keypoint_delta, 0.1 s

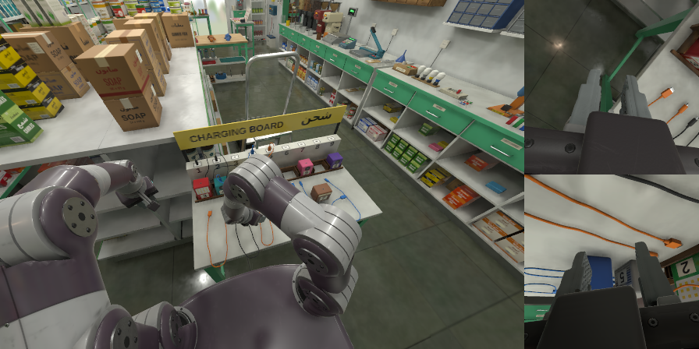R -18 704 386, 36 84 41, -80 5 60, 50. L -416 543 353, -23 95 23, 72 1 69, 25. Base. Camera 776, 0 74 67, 100 0 0

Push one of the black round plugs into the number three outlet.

R511519500494472567477473536 L500500500 B500500500
